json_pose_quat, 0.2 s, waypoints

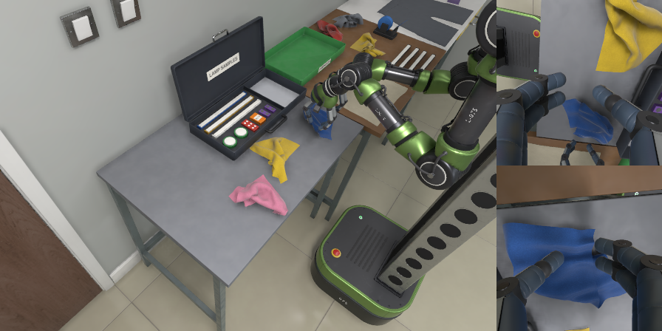R 492 -101 861, -2 0 -100, -100 -2 2, 34, tips 0 -26 145, 12 25 146, -12 25 147. L 433 162 982, 0 1 -100, 99 10 1, 29, tips 0 24 146, 12 -23 147, -12 -22 146. Base. Camera 115 1000 1761, 37 -52 -77, -77 -63 5
{"right": {"position": [0.492, -0.101, 0.861], "rotation": [0.006, 0.713, -0.701, -0.008], "gripper": 0.034, "thumb": [0.000, -0.026, 0.145], "index": [0.012, 0.025, 0.146], "middle": [-0.012, 0.025, 0.147]}, "left": {"position": [0.433, 0.162, 0.982], "rotation": [0.000, 0.669, 0.743, 0.004], "gripper": 0.029, "thumb": [0.000, 0.024, 0.146], "index": [0.012, -0.023, 0.147], "middle": [-0.012, -0.022, 0.146]}, "base": [0.000, 0.000, 0.000]}

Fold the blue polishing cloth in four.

{"right": {"position": [0.493, -0.103, 0.821], "rotation": [0.005, 0.713, -0.701, -0.007]}, "left": {"rotation": [0.001, 0.667, 0.745, 0.003], "index": [0.012, -0.023, 0.146]}}
